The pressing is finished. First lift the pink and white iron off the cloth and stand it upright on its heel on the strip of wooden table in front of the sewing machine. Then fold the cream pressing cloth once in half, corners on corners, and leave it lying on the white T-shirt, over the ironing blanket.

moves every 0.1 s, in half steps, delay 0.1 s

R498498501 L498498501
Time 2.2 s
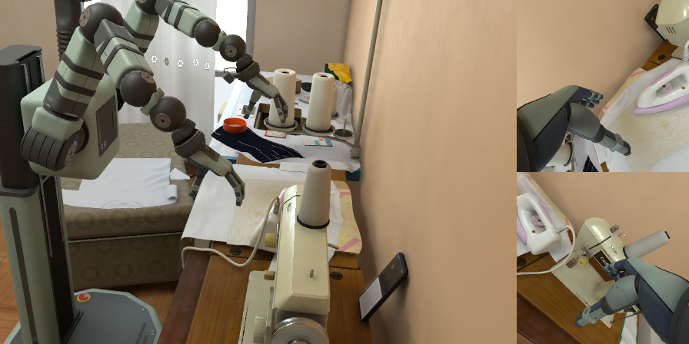C528 R486640489500600500600500491081t513490603i518589604m503590605r489590602e419566535 L511633582500600501400499508081t513510603i518411604m503411605r489410602e430566624

hold
Ri501500500r500491501
Rm501500500r500464495
Ri502500500m502500500r502446473
Rr502455456
Rr502479460
Rr501496477
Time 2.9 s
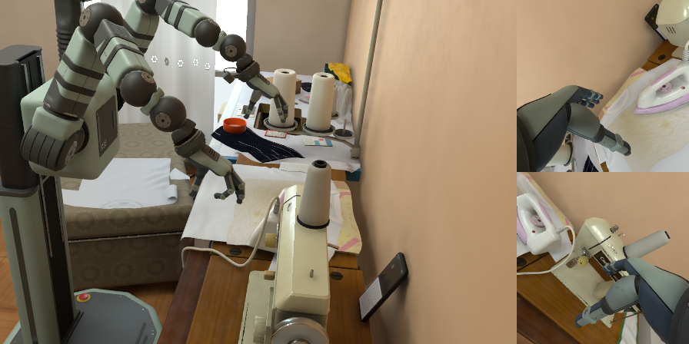C528 R486640489500600500600500491081t513490603i519589604m505590605r491537579e419566534 L511633582500600501400499508081t513510603i518411604m503411605r489410602e430566624

hold
Rr500500497
hold
Li501500500r500509501
Lm501500500r500536496
Li502500500m502500500r502554473
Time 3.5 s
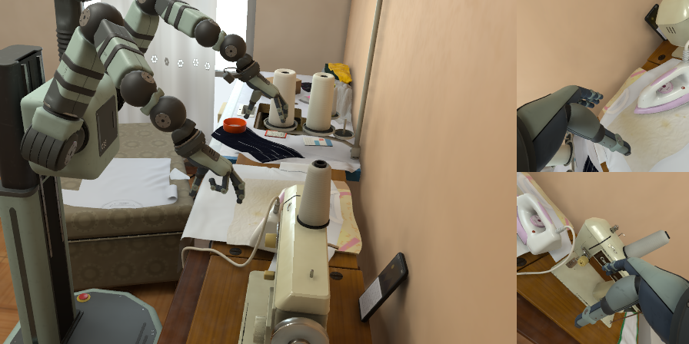C528 R486640489500600500600500491081t513489603i520589604m505590605r491534556e419566534 L511633582500600501400499508081t513510603i518411604m503411605r489412602e430566624

Lr502545457
Lr502522461
hold
Lr500501493
Lr500500496
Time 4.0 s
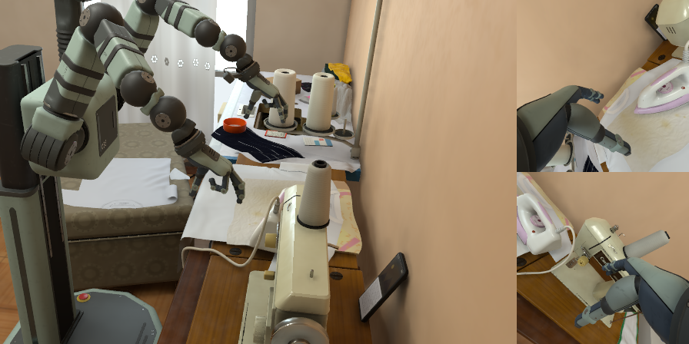C528 R486640489500600500600500491081t513489603i520589604m505590605r491534556e419566534 L511633582500600501400499508081t513511603i520411604m505411605r491467560e430566624

Re493496492 Lr500499497
Re480488479
Re471482470
Re469482464
R500500506t500503501i500494501m500497500e477490476 L498504507t500497501i500506501m500503500
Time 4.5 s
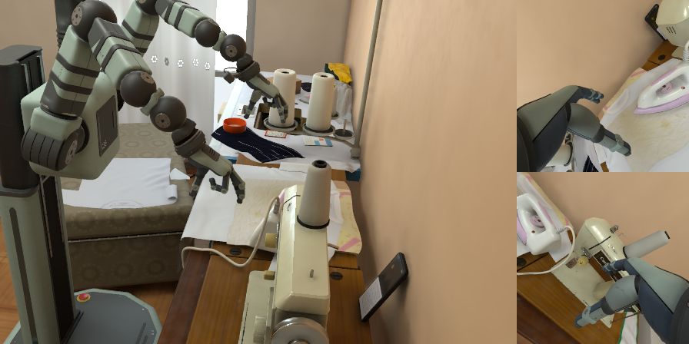C528 R486640489500600500600500491081t513489603i520589604m505590605r491534556e415564531 L511633582500600501400499508081t513511603i520411604m505411605r491466556e430566624

R506502517t500507501i500490501m500493500e493498498 L503512514t500493501i500510501m500507500
R516506537497502499500t500510501i500488501m500490500e506504519 L509526528t500490501i500512501m500510500
R527510556497502497500t500511500i500489500m500489500e508506531 L515544544t500489500i500511500m500511500
R535514573497504497500t500511500i500496500m500489500 L519560557t500489500i500510500m500511500
R541516585497504497500t500505500i500496500m500495500e515514546 L523568568t500489500i500511500m500511500
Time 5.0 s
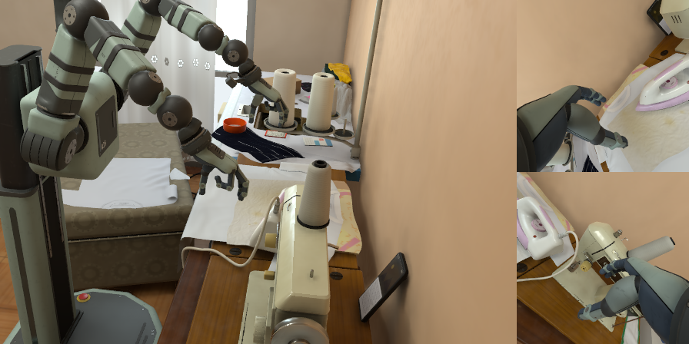C528 R490642496501600499600499490066t513499605i520576606m505580605r491534556e412563531 L513638587499600501400499508066t513501605i520424606m505420605r491466556e432568628

R545518592497504497500t500505500i500497500m500495500e510510530 L525574574t500489500i500511500m500511500
R547518592498506494500t500505500i500498500m500499500e511508513 L525574574t500488500i500505500m500512500
R547518592498506494500t500516499i500494500m500493499r500500498e515508508 L524574572499502498500t500491500i500504500m500505500
R545518590496504495500t500501500i500499500m500498500r501500500e525512504 L523574570t500497500i500503500m500505500
R545520590497504497500t500508500i500495500m500494500r500500499e535516503 L523572570t500497500m500503500
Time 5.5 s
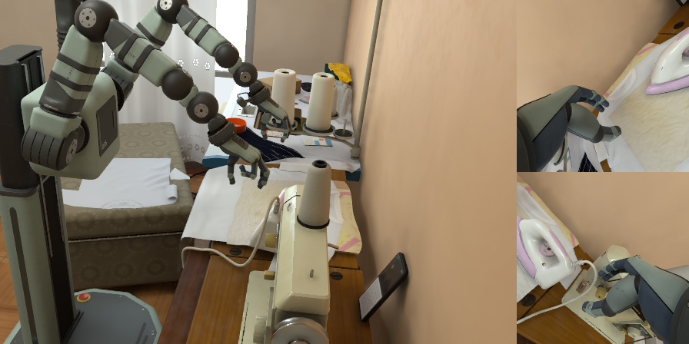C528 R503647520504600496599495485049t513510604i520571606m505572605r491534555e415566539 L520658606500600500400500509036t513485605i520436606m505436605r491466556e441575640

R548522587497504497500t500494500i500501499m500501500r500500501e545522502 L525570568t500494499i500505499m500505499r500500499
R549526578496504495500i500501500m500501500e554528499 L521560558t500499500i500501500m500501500
R551534563498504494500e564536496 L515546546
R549540545498504494500t500497500e567542492 L508528529t500502500
R544544525499504496500e566546489 L502512512r500500501
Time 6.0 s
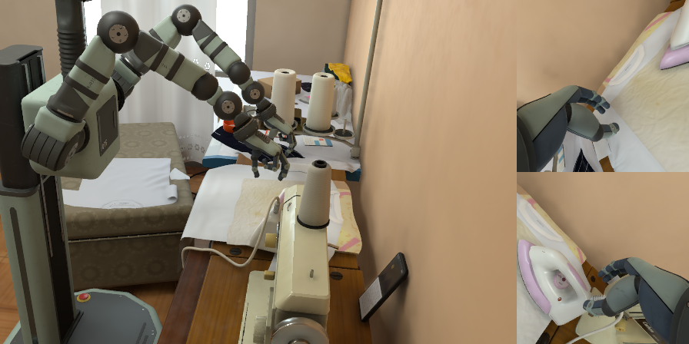C528 R517654542508599493598491482048t513509604i520570605m505570605r492534555e427572539 L526676623500600500400500509029t513481604i520440605m505440605r491466555e449585649

R534538512499502496500e554542491 L498502501
R523526505e538532494 L497498499
R511512503499500498500e522520497
Re510510499
R497500499
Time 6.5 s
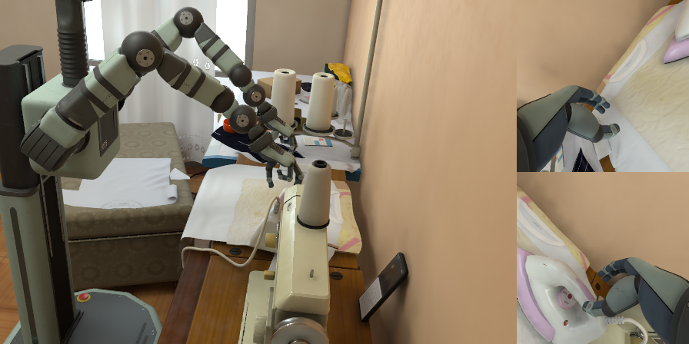C528 R526663547510599492597489480049t513508604i520570606m505570605r492534555e438581537 L527678625500600500400500509030t513482604i520440606m505439605r491466556e450586650

hold
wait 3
R497496497 L497498497
R496496495 L496496495
hold
hold
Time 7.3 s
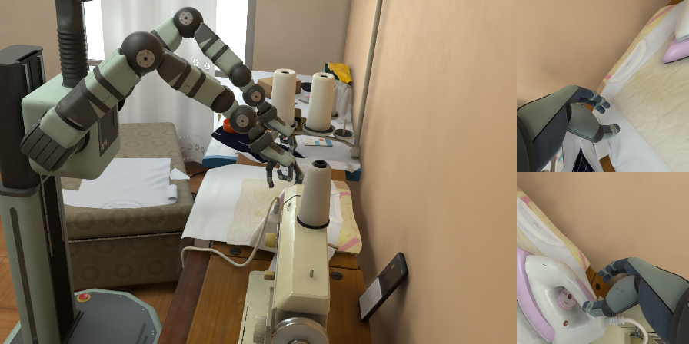C528 R526663547510599492597489480049t513508604i520570606m505570605r492534555e438581537 L527678625500600500400500509030t513482604i520440606m505439605r491466556e449586650

hold
hold
Re514508479
R498498501e523512456
Re528518451
Re528522451
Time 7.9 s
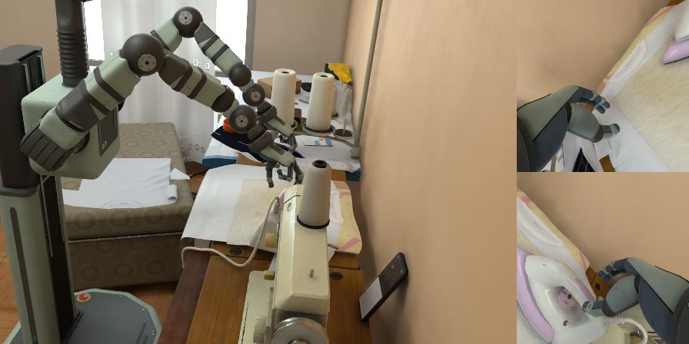C528 R526663547510599492597489480049t513508604i520570606m505570605r492534555e440581532 L526678625500600500400500509030t513482604i520440606m505439605r491466556e449586650

R497498499e527526453
Re526530458
R497498499e527534460
R497498499497500499500t500503500i500497500m500497500e522530472
R497502499494500500500t500507500e514520497
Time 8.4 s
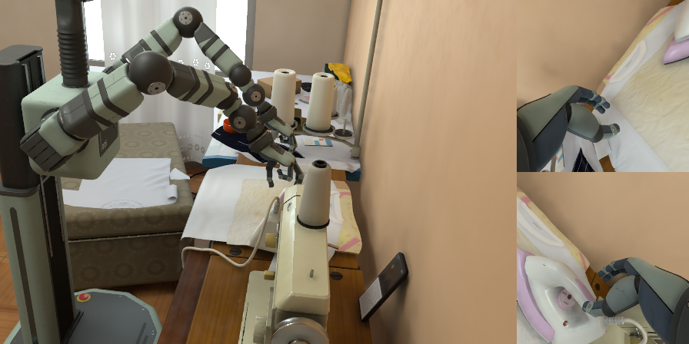C528 R525663547509599492597489479049t513508604i520570606m505570605r492534555e447588519 L526678625500600500400500509030t513482604i520440606m505439605r491466556e449586650

R498506501491500503500t500501500i500499500m500499500
R499510503483502506500t500504500i500498500m500498500
R499514503477502508500t500499500i500499500m500499500
R499520503472500509500
R501524502470500510500
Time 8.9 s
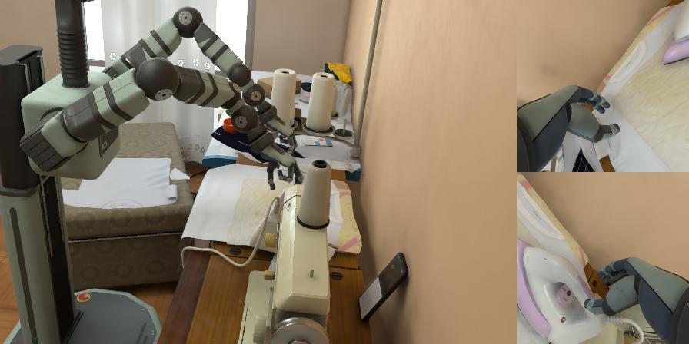C528 R525666547506598479597490480042t513513604i520567606m505567605r492534555e449591525 L526678625500600500400500509030t513482604i520440606m505439605r491466556e449586650

R501524502473500509500m500501500
R499526503477500506500
R498530501482502504500 L497498499
R497532499489500504500
R497532497492500503500e514534510
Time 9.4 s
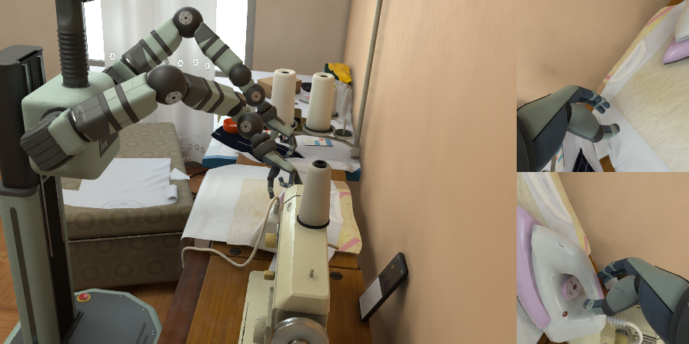C528 R526673547498590457598493482043t513511604i520567606m505568605r492534555e452600541 L527678625500600500400500509030t513482604i520440606m505439605r491466556e449586650

R497526499
R497518499
R497508499
R497502499
R497500497498500501500
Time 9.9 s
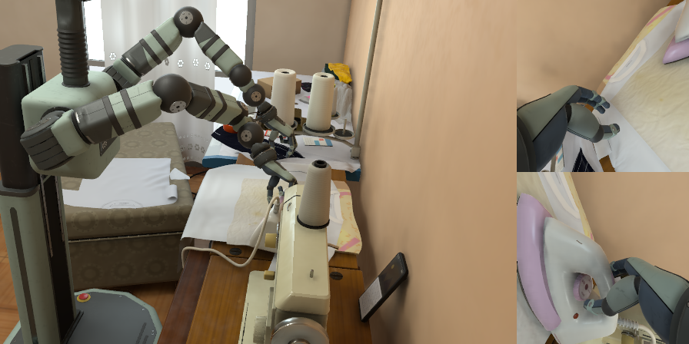C528 R526679547497589454598494482043t513511604i520567606m505568605r492534555e454605542 L527678625500600500400500509030t513482604i520440606m505439605r491466556e450586650

hold
hold
R496500501t500503500i500497500m500497500
R496502501t500505500i500495500m500495500
R496502501i500495500
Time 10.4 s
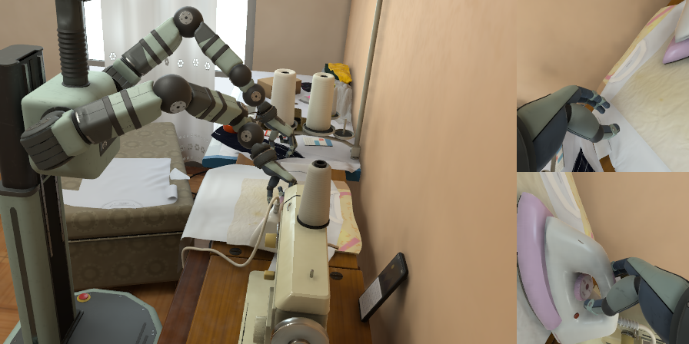C528 R526679547497588453598494482041t513512604i520566606m505567605r492534555e454605543 L527678625500600500400500509030t513482604i520440606m505439605r491466556e450586650

Rt500504500i500494500m500495500
Rt500504500i500494500m500495500
Rt500504500i500494500m500495500
Rt500504500i500494500m500495500
Rt500504500i500494500m500495500
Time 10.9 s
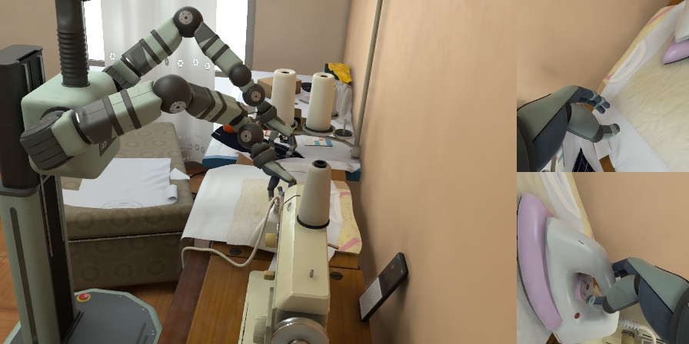C528 R526679547497588453598494482027t513519605i520557606m505559605r492534555e454606543 L526678625500600500400500509030t513482604i520440606m505439605r491466556e450586650

Rt500504500i500494500m500495500
Rt500505500i500494500m500495500
Rt500505500i500499499m500495500
Rt500505500i500500499m500495500
R495494497502500499500t500505500m500495500
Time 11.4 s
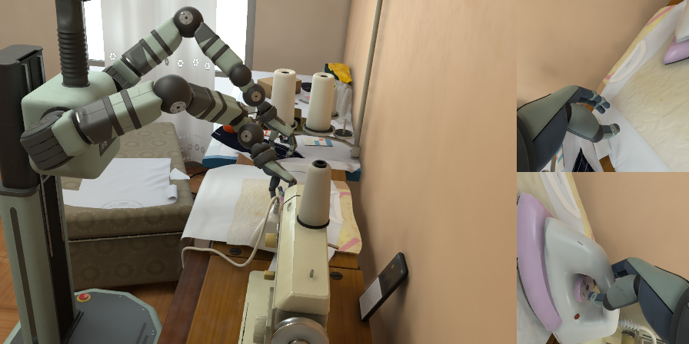C528 R526679547497588453598494482014t513525605i520552606m505552605r492534555e454606543 L527678625500600500400500509030t513482604i520440606m505439605r491466556e450586650

R495484497t500505500m500495500
R491470497506500498500t500505500m500499500
R482458491509500495500t500502500m500498499
R465452484513502494500t500513495i499494498m499490494r500500499
R444452478516502492500t501528488i498489496m499481490r500500497
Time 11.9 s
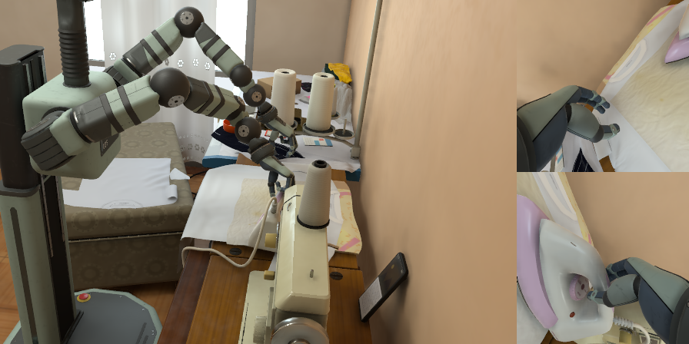C528 R523674546498591458598493482016t515525606i520553605m506554608r492534555e452600539 L527678625500600500400500509030t513482604i520440606m505439605r491466556e449586650

R422450473522502491500t502537481i498485495m498476487
R410460469527502491500t501535482i498486495
R410468463528504491500t501532483r500500498
R413476455528504491500t501521488i498487495m498486492r500500498
R429478439528504489500r500500498e456486382
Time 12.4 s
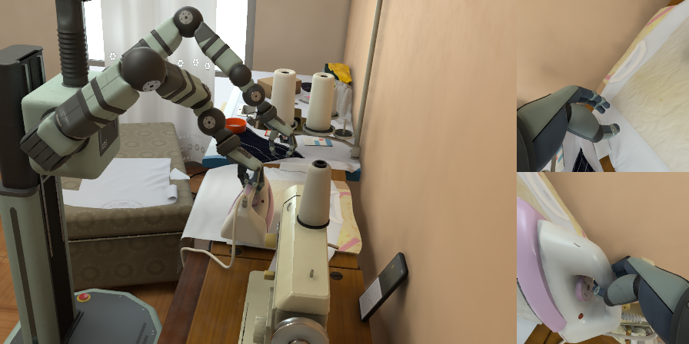C528 R502666539506598479597490477000t514537601i520548604m506545604r492534552e444584516 L526678625500600500400500509030t513482604i520440606m505439605r491466556e449586650

R441480423528506489500e448502370
R453484410530508488500t502523488i497490496m500488492r500501498e436518359
R463486403532506487500e419540352
R467486399532506487500
R467486399532508487500i499489496m500489494r500501498
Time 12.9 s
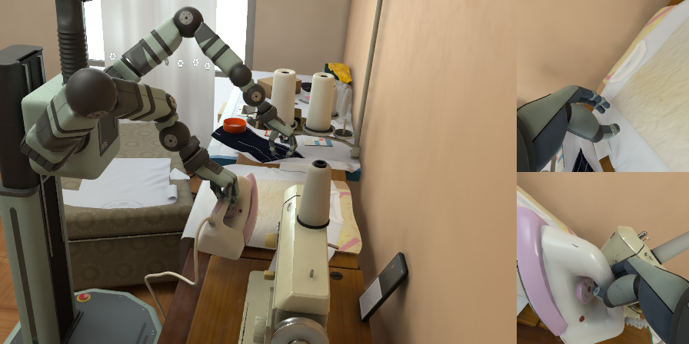C528 R489663517517598506594486469000t514535602i518548603m504543603r492536548e427585479 L527678625500600500400500509030t513482604i520440606m505439605r491466556e449586650

R470486403529508486500
R475490405529508486500
R485496410527510487500
R495504415525512487500
R506510418525512485500t501524488m497491495
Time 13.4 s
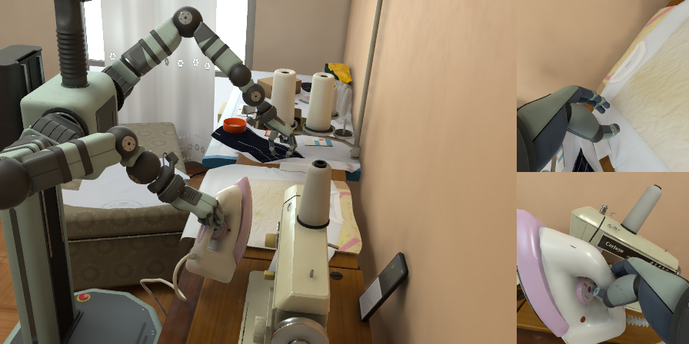C528 R484663491529591530589485457000t514535602i519547603m507542603r491537547e395618449 L526677624500600500400500509030t513482604i520440606m505439605r491466556e449586650

R512516422523512486500e447600499
R513514430519512487500e462564506
R511512439516512491500
R508504460512508492500
R503500476508506493500
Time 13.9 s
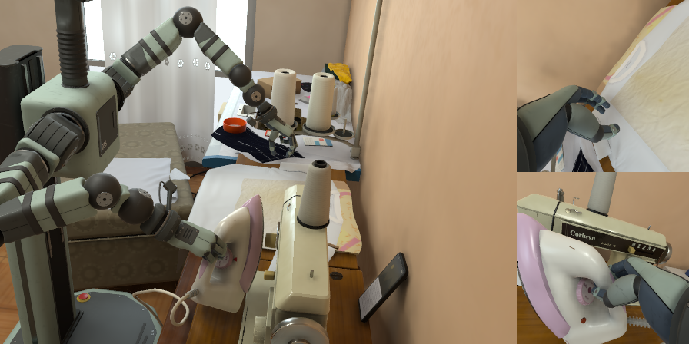C528 R488669472541581541583486446000t514534602i519547604m507542603r491537547e382642448 L527678624500600500400500509030t513482604i520440606m505439605r491466556e449586650

R499496492
hold
hold
hold
hold
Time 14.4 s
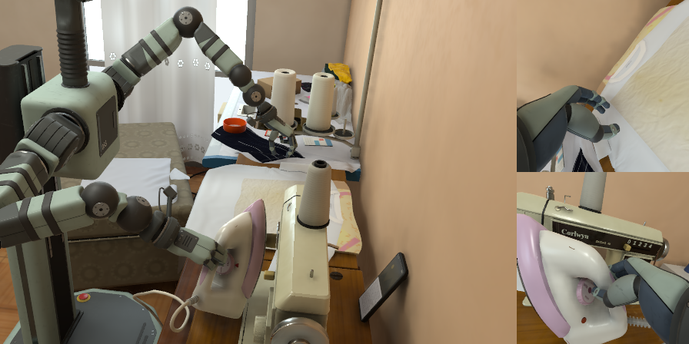C528 R489670470543580542581485444000t514534602i519547604m507542603r491537547e381644449 L527678624500600500400500509030t513482604i520440606m505439605r491466556e450586650

hold
R497490503
R498488507
R496488508503500497500
hold
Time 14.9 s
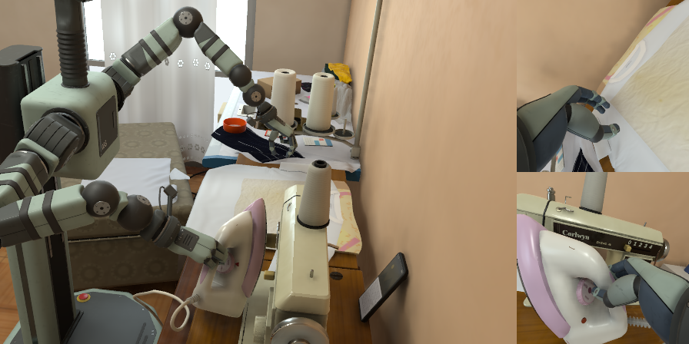C528 R489669471543580542581485444000t514534602i519547604m507542603r491537547e381644448 L527678624500600500400500509030t513482604i520440606m505439605r491466556e450586650

hold
hold
hold
R501496504502500499500
R504502507504500501500
